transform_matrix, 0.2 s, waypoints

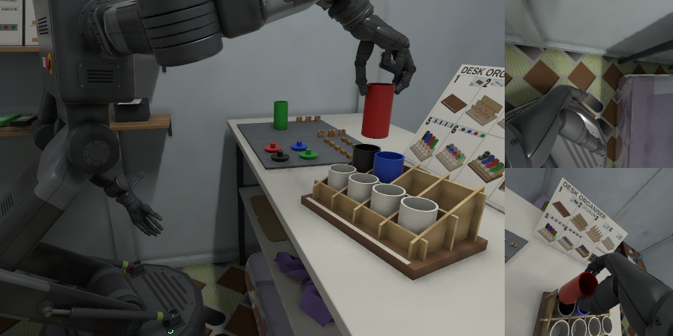R 412 -599 1002, 5 -2 -100, 84 -54 6, 47, tips 15 15 124, 24 78 125, 6 77 125, -10 42 56, -22 42 51. L 218 192 410, 46 -74 -48, -18 -61 77, 96, tips 15 12 123, 21 -106 124, 4 -106 125, -13 -107 122, -28 -104 102. Base. Camera -211 -1010 1091, 56 75 -34, 80 -60 -1
right matrix: 0.541 0.839 0.053 0.412 0.841 -0.541 -0.025 -0.599 0.008 0.058 -0.998 1.002; gripper: 0.047; thumb: 0.015 0.015 0.124; index: 0.024 0.078 0.125; middle: 0.006 0.077 0.125; ring: -0.010 0.042 0.056; little: -0.022 0.042 0.051
left matrix: 0.869 -0.183 0.460 0.218 0.265 -0.613 -0.745 0.192 0.418 0.769 -0.484 0.410; gripper: 0.096; thumb: 0.015 0.012 0.123; index: 0.021 -0.106 0.124; middle: 0.004 -0.106 0.125; ring: -0.013 -0.107 0.122; little: -0.028 -0.104 0.102
base: 0.000 0.000 0.000

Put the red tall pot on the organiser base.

right matrix: 0.637 0.770 0.044 0.386 0.771 -0.635 -0.038 -0.664 -0.002 0.058 -0.998 1.017; gripper: 0.033; thumb: 0.016 0.030 0.122; index: 0.023 0.071 0.124; middle: 0.006 0.070 0.123; little: -0.021 0.041 0.052
